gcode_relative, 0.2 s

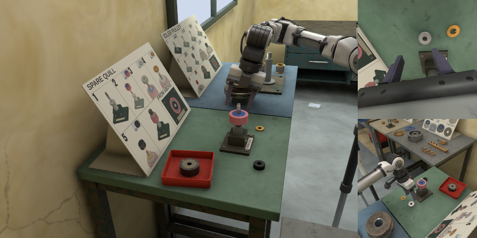R 671 50 92, 26 3 -97, -93 29 -24, 60. Camera 820 976 545, 4 -88 -47, -100 -2 -6

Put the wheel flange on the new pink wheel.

G91 G1 X-1.7 Y-0.5 Z-24.9 A-0.4 B6.0 C-2.6 S59.9
